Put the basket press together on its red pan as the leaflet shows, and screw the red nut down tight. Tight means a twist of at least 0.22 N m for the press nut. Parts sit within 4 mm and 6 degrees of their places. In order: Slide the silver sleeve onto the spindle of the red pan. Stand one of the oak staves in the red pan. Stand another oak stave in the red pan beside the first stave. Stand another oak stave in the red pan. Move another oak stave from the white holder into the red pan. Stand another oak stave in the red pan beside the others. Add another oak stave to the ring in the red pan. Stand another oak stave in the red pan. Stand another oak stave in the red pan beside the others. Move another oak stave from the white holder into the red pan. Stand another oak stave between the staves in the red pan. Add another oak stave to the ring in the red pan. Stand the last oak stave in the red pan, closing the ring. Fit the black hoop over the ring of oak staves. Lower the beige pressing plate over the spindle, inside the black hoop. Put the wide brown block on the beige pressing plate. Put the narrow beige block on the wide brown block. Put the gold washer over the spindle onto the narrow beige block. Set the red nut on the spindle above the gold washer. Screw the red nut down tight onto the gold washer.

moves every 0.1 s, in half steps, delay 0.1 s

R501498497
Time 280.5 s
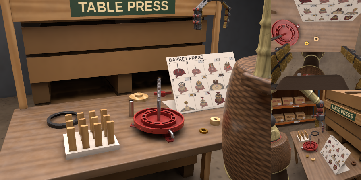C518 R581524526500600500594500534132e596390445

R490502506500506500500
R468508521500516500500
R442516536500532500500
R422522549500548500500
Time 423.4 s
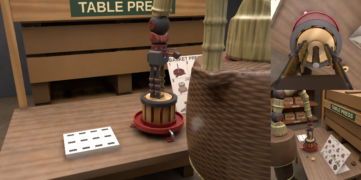C518 R522587500500600500554500584047e541419474

hold
hold
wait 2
R502498499
hold
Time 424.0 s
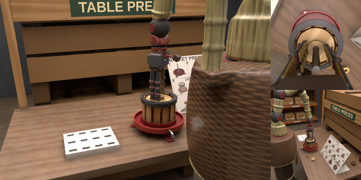C518 R522588500500600500554500584047e541419474

hold
R502498499500500500515
hold
hold
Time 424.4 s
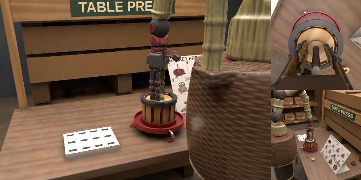C518 R522588500500600500554500584047e541419474

hold
R502498499501500502500
hold
hold
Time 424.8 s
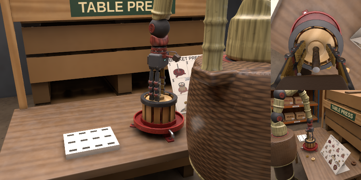C518 R522588500500600500554500584062e541419474

hold
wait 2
R503474498
R503448498
R503418501
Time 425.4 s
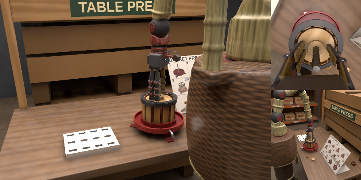C518 R522585500500600500554500584062e543415471

R503402498
R503400498
R503412498
R503432501
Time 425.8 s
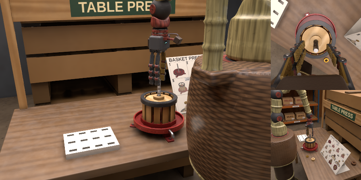C518 R522566500499600501554500584062e551402460

R501454502
R500476500
hold
R503496498
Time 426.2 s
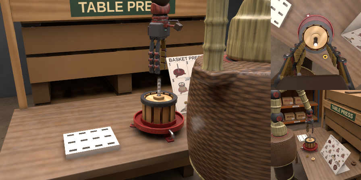C518 R522558500499600500554500584062e553399457

hold
hold
hold
B500497500
B500489500
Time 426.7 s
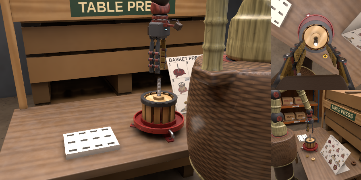C518 R522558500500600500554500584062e553398457

B500476500
B499464500
B499454500
B499446500
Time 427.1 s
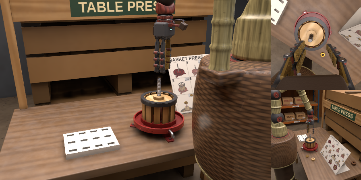C518 R533558504500600500554500584062e567398461

B499441500
B499439500
B499440500
B499443500
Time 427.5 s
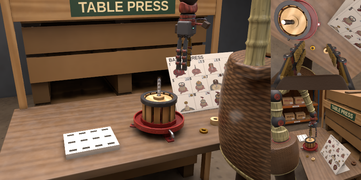C518 R557558512499600500554500584062e590398470

B499450500
B499459500
B499470500
B499483500
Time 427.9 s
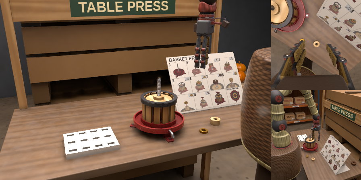C518 R576558519499600500554500584062e607398475

hold
hold
hold
hold
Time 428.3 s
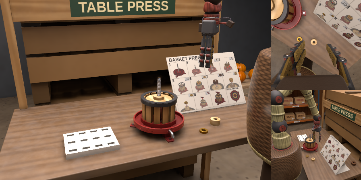C518 R577558519500600500554500584062e608398476

hold
hold
hold
hold
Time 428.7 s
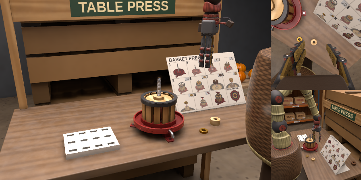C518 R578558520499600500554500584062e608398476

hold
hold
R509492523500504500518
R517488550500510500500
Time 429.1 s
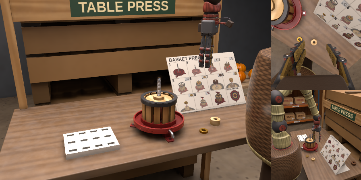C518 R577558520500600500554500584062e608399476

R523482579500522500500
R525480596500534500500
R526476605500544500500
R527478602500552500500
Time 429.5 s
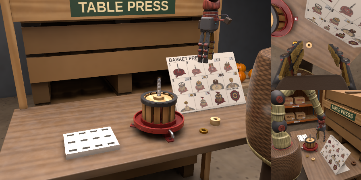C518 R581555537499600500569501572079e611401485

R528476601502556499500
R528476601502560499500
R528478604502564499500
R528480604502566499500
